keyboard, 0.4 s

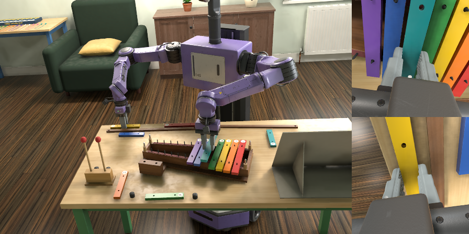R -348 895 1599, 0 100 0, -8 0 -100, 25. L 73 813 1215, 0 100 0, 95 0 -31, 25. Base. Camera 913, -4 48 88, 100 8 0

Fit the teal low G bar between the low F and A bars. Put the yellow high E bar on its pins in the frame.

R> x8 L> f18 x8
